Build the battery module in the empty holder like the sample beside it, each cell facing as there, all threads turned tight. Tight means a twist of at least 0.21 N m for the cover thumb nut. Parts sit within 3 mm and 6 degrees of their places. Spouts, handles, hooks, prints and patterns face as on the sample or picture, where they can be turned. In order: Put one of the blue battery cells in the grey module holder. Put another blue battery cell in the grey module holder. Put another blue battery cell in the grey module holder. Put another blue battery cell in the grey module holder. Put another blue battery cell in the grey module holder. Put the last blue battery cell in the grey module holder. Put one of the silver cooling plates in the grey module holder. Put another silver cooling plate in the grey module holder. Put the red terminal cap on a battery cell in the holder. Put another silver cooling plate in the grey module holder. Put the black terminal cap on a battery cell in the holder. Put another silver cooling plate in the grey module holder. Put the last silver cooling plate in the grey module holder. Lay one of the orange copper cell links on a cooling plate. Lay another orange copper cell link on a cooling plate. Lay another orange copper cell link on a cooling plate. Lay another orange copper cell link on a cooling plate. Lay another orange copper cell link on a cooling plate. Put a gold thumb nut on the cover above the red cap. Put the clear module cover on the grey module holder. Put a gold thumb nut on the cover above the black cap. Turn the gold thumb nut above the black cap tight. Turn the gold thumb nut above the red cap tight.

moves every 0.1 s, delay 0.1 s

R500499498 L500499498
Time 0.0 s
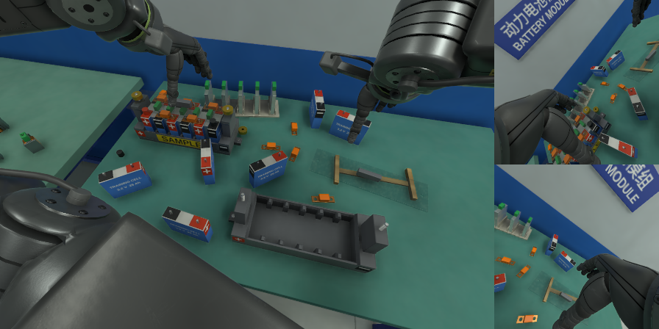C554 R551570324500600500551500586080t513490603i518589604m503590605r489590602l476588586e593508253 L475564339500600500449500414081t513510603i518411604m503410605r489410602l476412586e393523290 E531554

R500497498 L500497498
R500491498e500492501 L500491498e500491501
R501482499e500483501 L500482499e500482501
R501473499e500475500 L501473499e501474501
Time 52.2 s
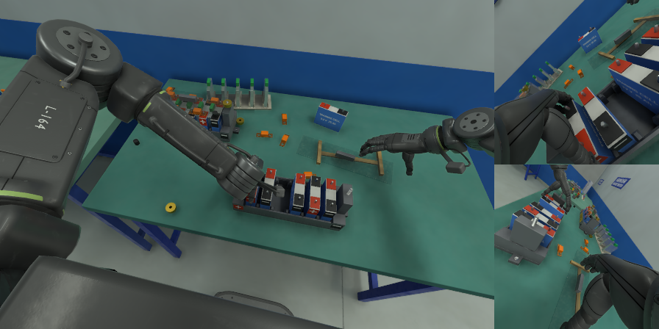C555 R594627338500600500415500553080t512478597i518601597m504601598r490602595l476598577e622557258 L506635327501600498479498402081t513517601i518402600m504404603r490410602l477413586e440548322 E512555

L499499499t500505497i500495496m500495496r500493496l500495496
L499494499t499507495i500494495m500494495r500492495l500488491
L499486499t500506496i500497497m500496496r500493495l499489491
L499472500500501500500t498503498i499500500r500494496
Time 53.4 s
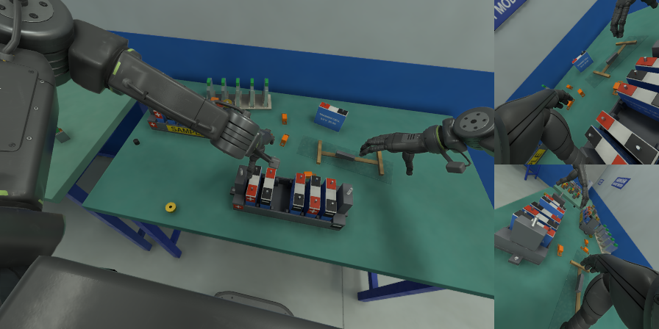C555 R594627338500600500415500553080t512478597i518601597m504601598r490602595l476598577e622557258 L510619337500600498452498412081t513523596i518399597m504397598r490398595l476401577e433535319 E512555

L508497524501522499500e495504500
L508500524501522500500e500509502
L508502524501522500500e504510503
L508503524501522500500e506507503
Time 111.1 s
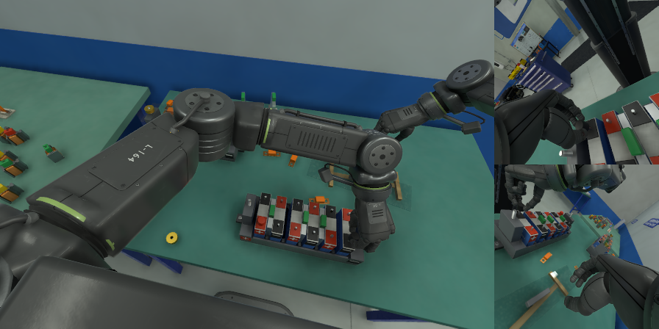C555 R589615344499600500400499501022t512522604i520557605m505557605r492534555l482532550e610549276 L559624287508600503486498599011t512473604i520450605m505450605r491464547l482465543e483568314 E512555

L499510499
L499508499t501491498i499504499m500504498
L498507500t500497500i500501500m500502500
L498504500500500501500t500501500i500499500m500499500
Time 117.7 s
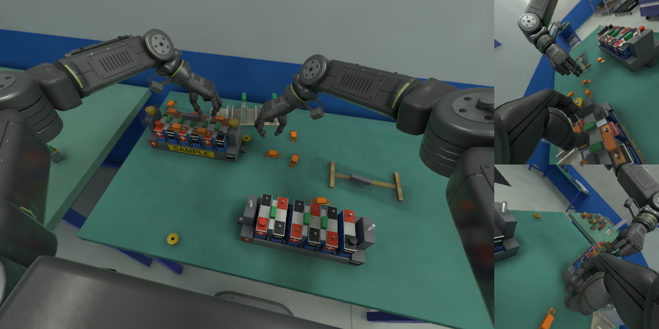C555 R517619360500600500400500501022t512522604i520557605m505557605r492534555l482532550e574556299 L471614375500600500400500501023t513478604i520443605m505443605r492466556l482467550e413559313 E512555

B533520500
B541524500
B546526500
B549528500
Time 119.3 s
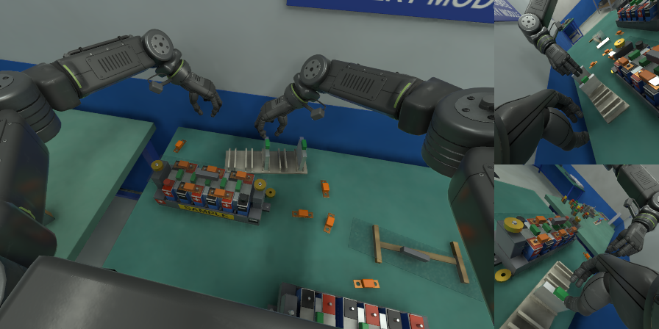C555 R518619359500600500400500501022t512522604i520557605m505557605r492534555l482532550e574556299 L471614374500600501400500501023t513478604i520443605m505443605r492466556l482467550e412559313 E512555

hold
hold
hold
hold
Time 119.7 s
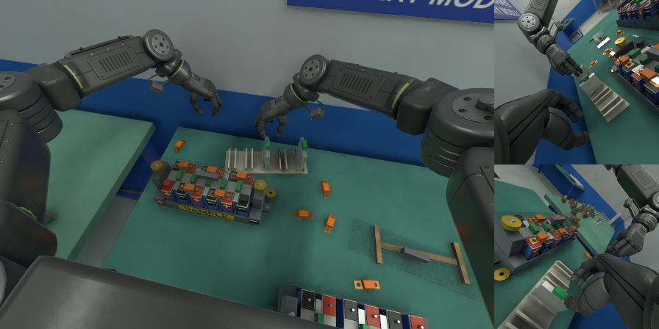C555 R517620359500600499400500501022t512522604i520557605m505557605r492534555l482532550e574556298 L471614374500600500400500501023t513478604i520443605m505443605r492466556l482467550e413559312 E512555

hold
hold
hold
R500504498
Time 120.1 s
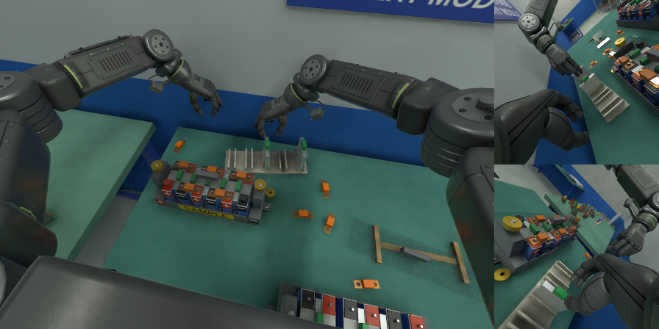C555 R517620359500600500400500501022t512522604i520557605m505557605r492534555l482532550e574556298 L471614374500600500400500501023t513478604i520443605m505443605r492466556l482467550e413559313 E512555

R499509497
R498517496
R498523497
R499522497
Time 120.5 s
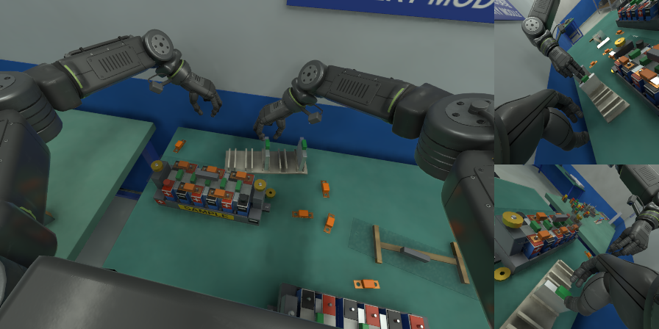C555 R517624359500600499400500501022t512522604i520557605m505557605r492534555l482532550e573558298 L471614374500600501400500501023t513478604i520443605m505443605r492466556l482467550e413559313 E512555

R500518498t500503500i500497500m500498500
R500510498t500505500i500495500m500496500
Ri500495500m500496500
R501501498t500504500i500495500m500496500
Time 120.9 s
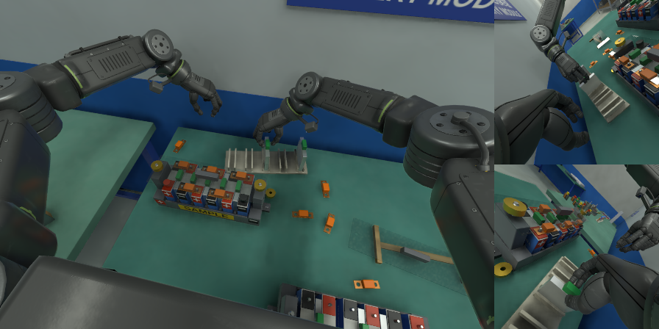C555 R516630359500600499400500501016t512525604i520554605m505555605r492534555l482532550e571563298 L471614374500600500400500501023t513478604i520443605m505443605r492466556l482467550e413559312 E512555

R501500498t500503500i500495500m500496500
Rt500503500i500495500m500496500
Rt500499500i500499500m500496500
Rm500495500
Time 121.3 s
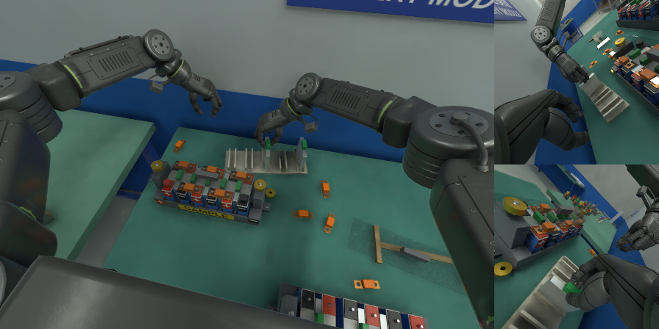C555 R516630359500600500400500501010t513527605i520549606m505550605r492534555l482532550e571563298 L471614374500600500400500501023t513478604i520443605m505443605r492466556l482467550e413559313 E512555

R501498498t500501500i500498499m500501500
R501493498t501508498i499495499m500499499l500500499
R501486498t501514496i499493498m500497498r500500498l501500498
R501473496t501515495i498492497m500494497e507483500
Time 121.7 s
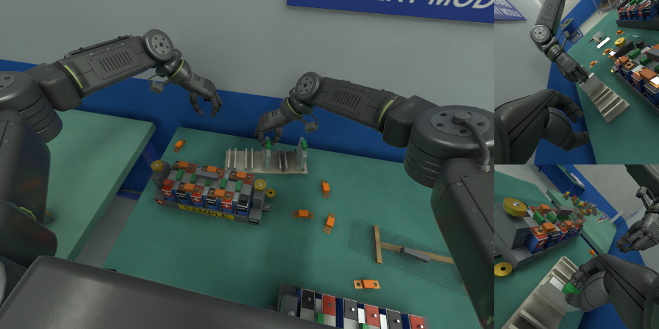C555 R516629359500600499400500501009t513527604i520548606m505549605r492534555l482532550e572563298 L471614374500600500400500501023t513478604i520443605m505443605r492466556l482467550e413559312 E512555

R503462492501501500500t501513496r500500497l501501498e515474499
R508459479500502500500l501500498e530466493
R513462465500503500500t502513496r500500498e541465486 L502499498
R517469453500504501500r500500498l500500498e548466479 L508499496
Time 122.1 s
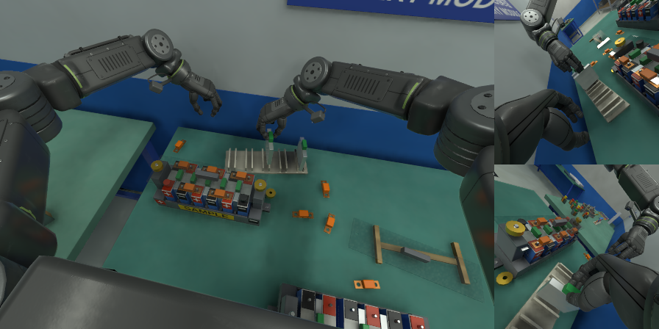C555 R518617355501600500400501503007t512528604i519548605m506549605r492534552l483533547e578554297 L472614374500600500400500501023t513478604i520443605m505443605r492466556l482467550e413559312 E512555

R519473447500505501500e548467474 L516500495
R521476444499505500500r500500498l500500498e544466470 L531502492
R521476443499506500500e540469468 L544504489
R521477442499505500500r500500498l500501498e537471465 L556505486
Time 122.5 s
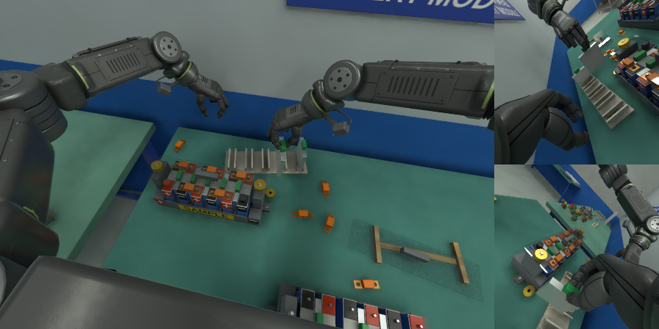C555 R524608338500600501400500509007t512528604i519548605m506549605r492534550l482533545e594542289 L478615373500600500400500501023t513478604i520443605m505443605r492466556l482467550e414559314 E512555

R520477442499505500500e535473462 L563505485500500500500
R520477442499505500500e531473460 L566505484
R520477443499505500500r499501499l500501499e529476457 L567505484
R519478447499505500500e526480457 L566505484
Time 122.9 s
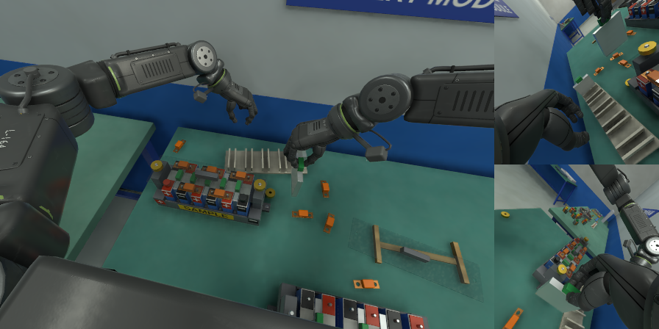C555 R531600318500600501401500515007t512528604i519548605m506549605r492534548l482534543e607531275 L499617368500600500400500501023t513478604i520443605m505443605r492466556l482467550e424560318 E512555

R516481452499505500500e525490459 L566506484
R512485463e520499468 L566506484
R508490474499502500500r500501499e515505478 L565506485
R504495487 L562505486
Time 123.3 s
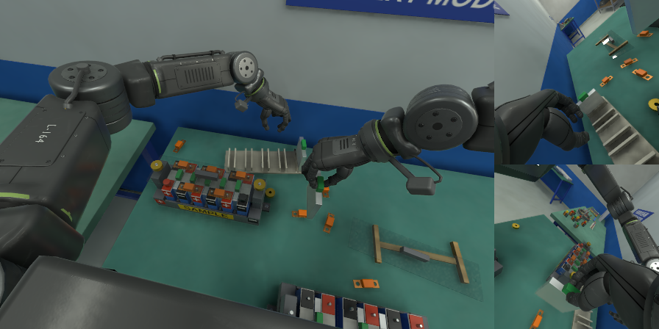C555 R536594303500600501402500520007t512528604i519548605m506549605r491534548l482535543e616525261 L523619363499600500400499501023t513478604i520443605m505443605r492466556l482467550e439561322 E512555

R502498494 L556505487
L543504490
L529502492
L514500495
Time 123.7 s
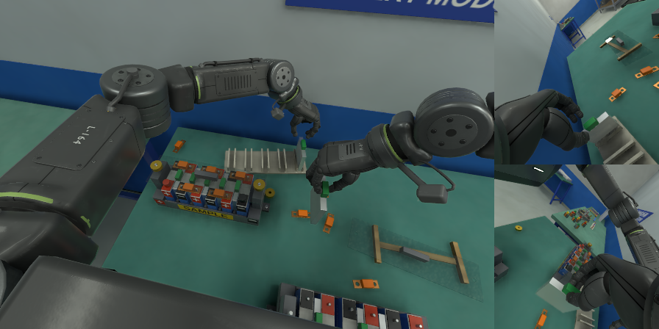C555 R537594301500600500402500521007t512528604i519548605m506549605r491535547l482535543e617527257 L541621359499600500400499501023t513478604i520443605m505443605r492466556l482467550e456562322 E512555

hold
hold
hold
hold
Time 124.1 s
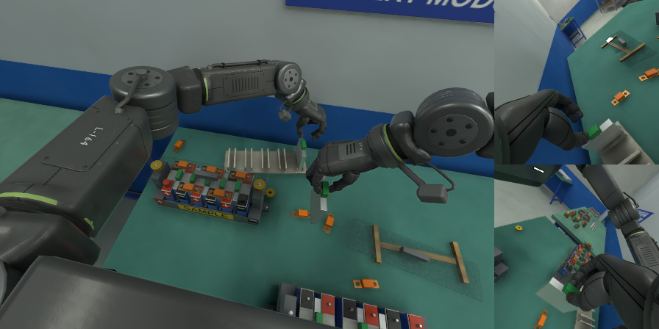C555 R537594301500600500402500521007t512528604i519548605m506549605r491535547l482535543e618527258 L544621359500600500400500501023t513478604i520443605m505443605r492466556l482467550e460563322 E512555

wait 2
R498499499 L498499499
L497499499
R498499500
hold
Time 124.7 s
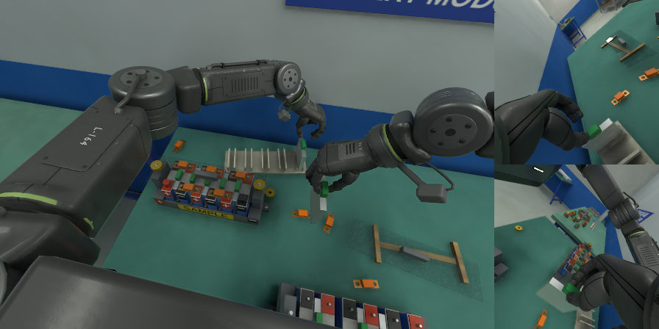C555 R537594301500600500402500521007t512528604i519548605m506549605r491535547l482535543e618527258 L544621359500600500400500501023t513478604i520443605m505443605r492466556l482467550e459563322 E512555

R498499499
hold
hold
R499505499 L499503498
R499512498e500508505 L499508498
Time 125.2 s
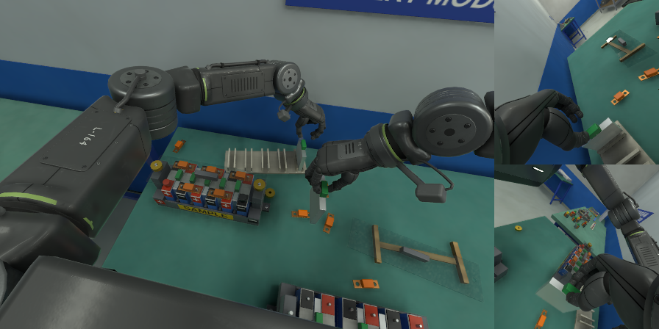C555 R537594301500600500402500521007t512528604i519548605m506549605r491535547l482535543e617526258 L543621359500600500400500501023t513478604i520443605m505443605r492466556l482467550e459563322 E512555

R500517498e501514506 L498515498
R500517498t503513496i499493498r500501500e503516505 L498520498499501500500
R500511499500501500500 L498519498
R499505499 L499515498t500497500i500502500m500502500
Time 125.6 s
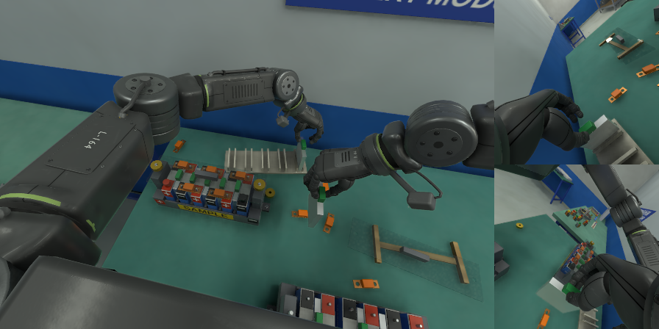C555 R537599301500600500402500521007t513528604i520548606m506549605r492536547l482535543e618530259 L543627359500600499400500502023t513478604i520443605m505443605r492466556l482467550e460566321 E512555

L499509498t500495500i500504500m500505500
hold
Lt500496500i500504500m500505500
R499499499 Lt500496500i500504500m500505500
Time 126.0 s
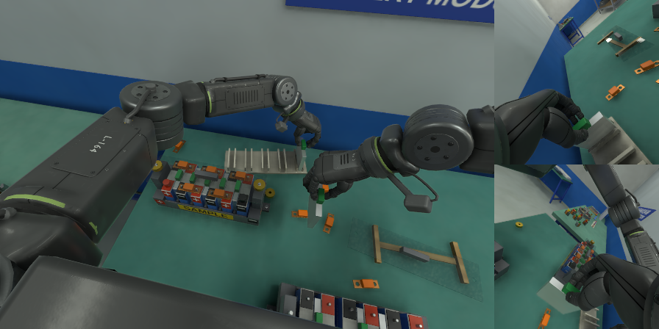C555 R537600301500600500402500522007t513528604i520548606m506549605r492536547l482535543e618531260 L543630358500600499400500502015t513474604i520447605m505447605r492466556l482467550e461568321 E512555

Lt500496500i500504500m500505500
Lt500498500i500505500m500505500
Li499500500m500501500
Lt500493498i499502499m500502499r500500499
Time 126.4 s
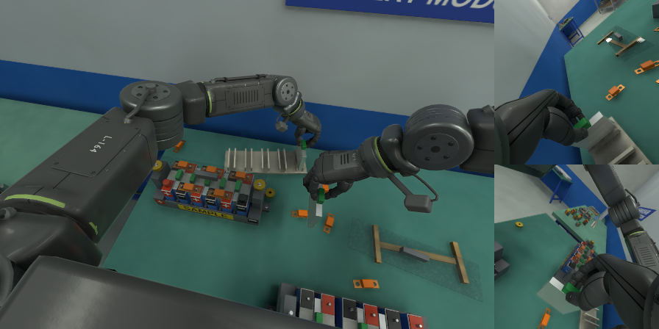C555 R537600301500600500402500522007t513528604i520548606m506549605r492536547l482535543e618531260 L543630358500600499400500502010t513473605i520451606m505451606r492466556l482467550e461568321 E512555

L499493499t501487496i499503498m500504497r500500497l500500498
L498485499t501485495i499506498m500506497e498489502
L496469497t501487495m500506497l501500498
L491458493i499507498m500507497r500500498l501500498
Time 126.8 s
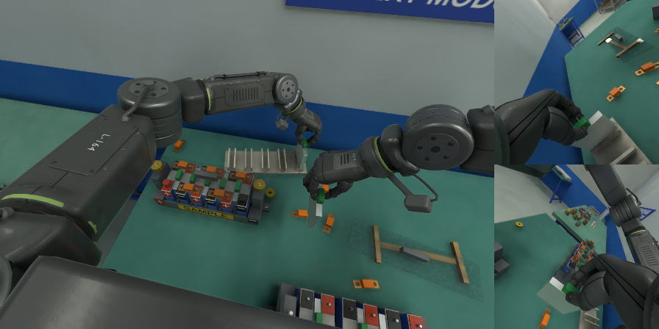C555 R537600301500600500402500522007t513528604i520548606m506549605r492536547l482535543e618531259 L543627358500600499400500502008t513471604i520450605m505451605r492466553l482467548e460567321 E512555

L480452485500501500500r500500498
L469454477500503500500r500500498l500500498
L459458470500504500500e448470501
L455461466500504500500t501487496r500500498l500500498
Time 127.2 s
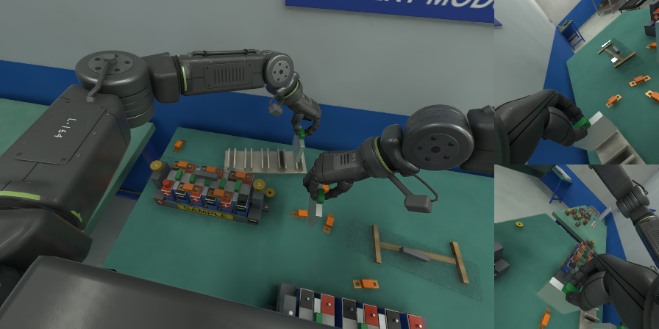C555 R537600300500600500402500522007t513528604i520548606m506549605r492536547l482535543e618531259 L536612353500600500400500504008t513471604i520451605m506451605r492467551l483467546e450557323 E512555

L453464464499504500500
L453465464499505500500
L452469464499505500500r500499498l500499499
L452473463499505500500e449487481
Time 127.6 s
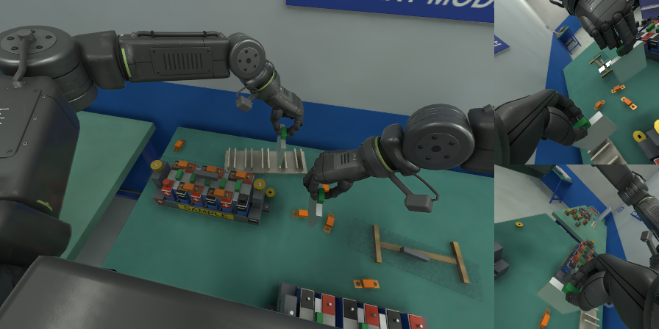C555 R537600301500600500402500522007t513528604i520548606m506549605r492536547l482535543e619531259 L521599342500600500400500509008t513471604i520451605m506451605r492467549l482467544e431548321 E512555

Rt501513496i499492497m499495499 L451482463499505500500e450492478
L450490462499505501500e451496475
L448496461499505501500r499499499l500499499e451502471
L447498460499505501500e450504466
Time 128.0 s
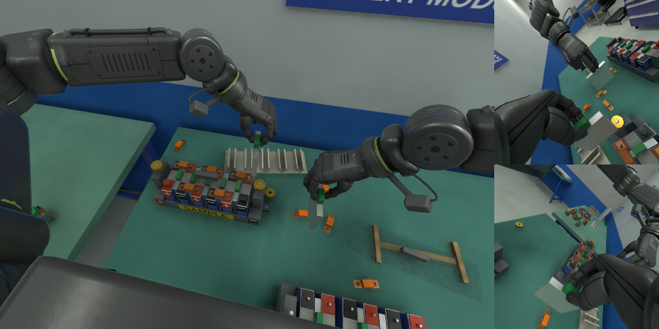C555 R537600301500600500402500522007t512528604i521548606m505549606r492536547l482535543e619531260 L504594329501600500401501514008t513471604i520451605m506451605r492466548l482466544e413545313 E512555

L449499461499505501500e454505464
L454499464499505501500e459505464
L464499472
L475499480499503500500
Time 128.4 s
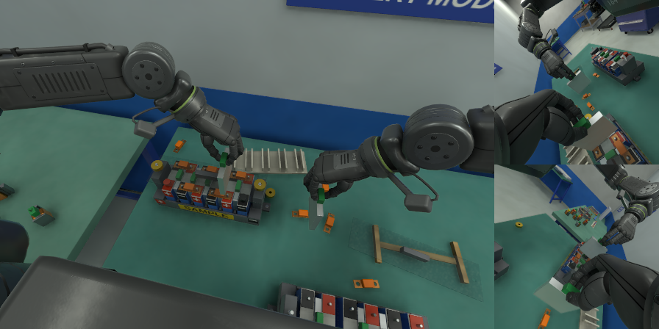C555 R537600301500600500402500522007t512528604i521548606m505549606r492536547l482535543e619531260 L487594316500600500402500520008t513471604i520451605m506451605r491465547l482465543e396546301 E512555

L487500489
L495500495
hold
L500499499500500501500
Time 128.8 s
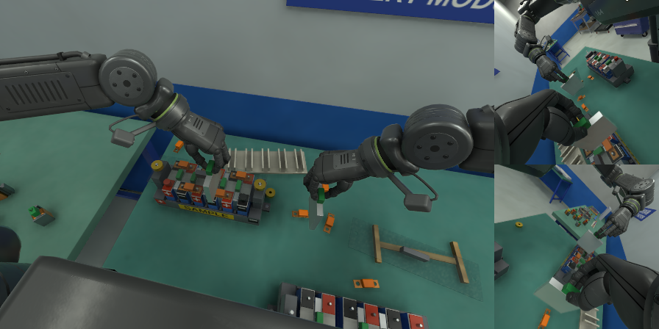C555 R537600301500600500402500522007t512528604i521548606m505549606r492536547l482535543e619531260 L483594313501600500402501521008t513471604i520451605m506451605r491465547l482465543e391547295 E512555

hold
hold
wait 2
L501499499
L502500499
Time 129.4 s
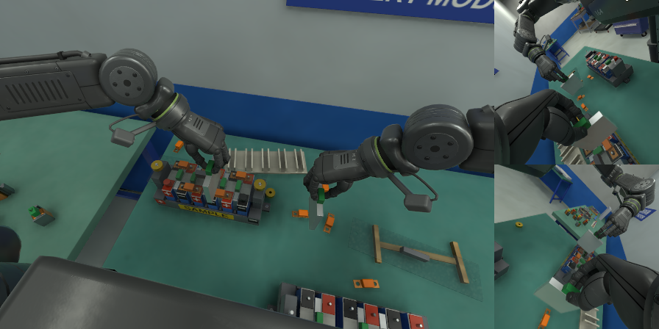C555 R537600301500600500402500522007t512528604i521548606m505549606r492536547l482535543e619531260 L482594313500600500402500521008t513471604i520451605m506451605r491465547l482465543e391547295 E512555

hold
hold
hold
hold
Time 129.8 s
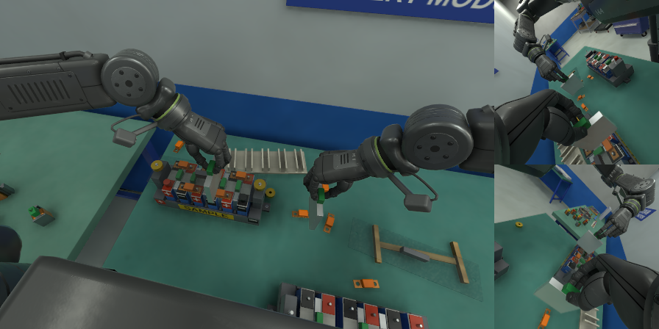C555 R537600301500600500402500522007t512528604i521548606m505549606r492536547l482535543e619531260 L483594313500600500402500521008t513471604i520451605m506451605r491465547l482465543e391547295 E512555

B495496500
R501499499 B488488500
B478478500
Rt503513496m500494497 B470470500
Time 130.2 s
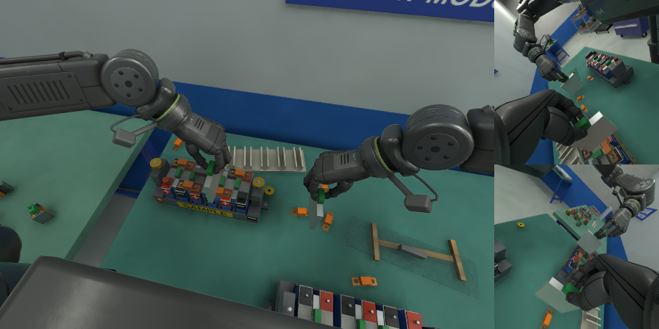C556 R538600300500600499402500522007t512528604i521548606m505549606r492536547l482535543e619531259 L483594312500600499402501521008t513471604i520451605m506451605r491465547l482465543e392547294 E512555

B463464500
B458459500
B454455499
R499500500 B452453499
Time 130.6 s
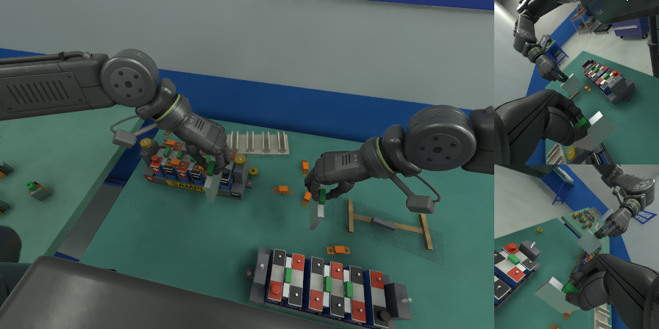C555 R538600300500600500402500522007t513528604i521548606m506549605r492536547l482535543e617531262 L483594312500600500402500521008t513471604i520451605m506451605r491465547l482465543e389547298 E512555

B452454500
B455456500
B459459500
B464465500
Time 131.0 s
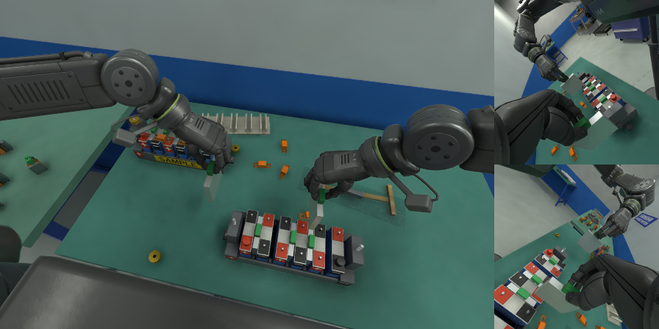C555 R537600301500600500402500522007t513528605i521548606m506549605r492536547l482535543e617532263 L483594313500600500402500521008t513471604i520451605m506451605r491465547l482465543e389547299 E512555

B471472500
B479480500
B488488500
hold
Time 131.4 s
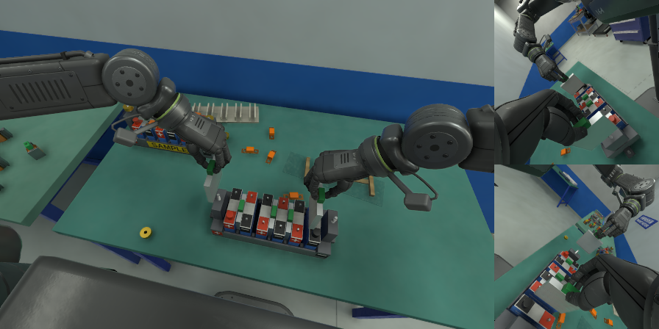C555 R537600302500600500402500522007t513528605i521548606m506549605r492536547l482535543e617532262 L483594314500600500402500521008t513471604i520451605m506451605r491465547l482465543e390547298 E512555

hold
hold
hold
hold
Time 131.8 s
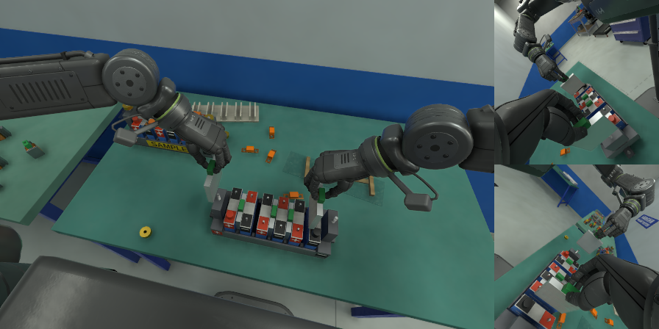C555 R538600301500600500402500522007t513528605i521548606m506549605r492536547l482535543e619532259 L483594313500600499402500521008t513471604i520451605m506451605r491465547l482465543e392547295 E512555

hold
hold
hold
hold
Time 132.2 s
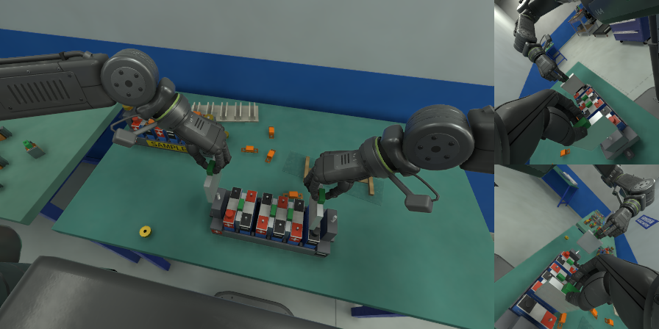C555 R537600301500600500402500522007t513528605i521548606m506549605r492536547l482535543e619532260 L483594313500600500402500521008t513471604i520451605m506451605r491465547l482465543e391547296 E512555

R499505499500501500500
R499511498501502500500e499506504
R498515498501503500500e501512505
R498516499501503500500
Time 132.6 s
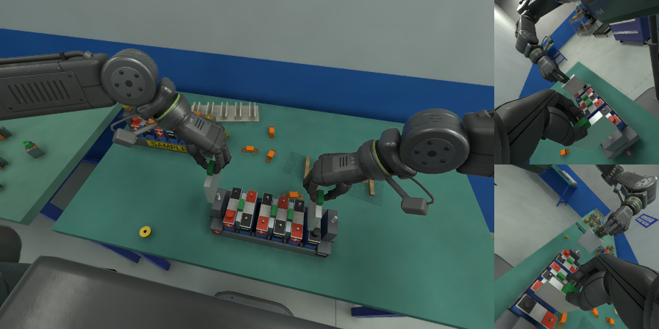C555 R537603301500600500403500523007t513528605i521548606m506549605r492536547l482535543e619532260 L483594313500600500402500521008t513471604i520451605m506451605r491465547l482465543e391547295 E512555

R499515499
R499516499e500514505
R500522499e500520506
R500530499
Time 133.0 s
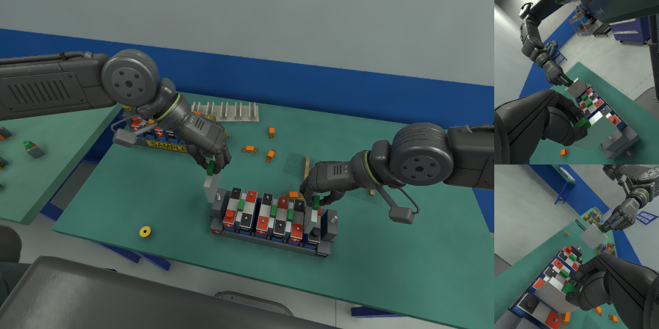C555 R537609301500600501403500525007t513528605i521548606m506549605r492536547l482535543e619536262 L483594313500600499402500521008t513471604i520451605m506451605r491465547l482465543e391547295 E512555

R501537498
R500539498e499529508
R500533498e500528505
R500526498e499522504
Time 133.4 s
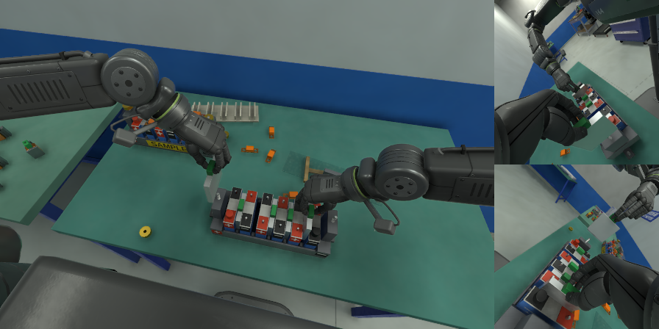C555 R537621301500600500403500525007t513528605i521548606m506549605r492536547l482535543e619544265 L483594313500600500402500521008t513471604i520451605m506451605r491465547l482465543e391547295 E512555

R500518499e497512505
R500513499t501510497i498494498m499496498
R499507499t500503499i499498499m500499499
R500504499t500499500i500501500m500501500
